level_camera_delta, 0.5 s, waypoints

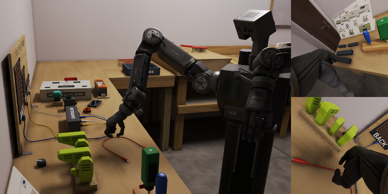R -114 560 1155, 0 100 0, -94 0 -35, 7, tips 15 25 90, 15 53 92, 5 37 62, -8 34 55, -18 33 50. L 299 326 745, 0 100 0, 45 0 89, 81, tips 13 10 103, 18 -89 104, 3 -90 105, -11 -90 102, -24 -88 86. Base. Camera 628, 1 31 95, 100 -3 0

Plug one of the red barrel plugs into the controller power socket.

R533520444500460499501t500500501i500500500m500499499l500500499 L500500500 B500500500
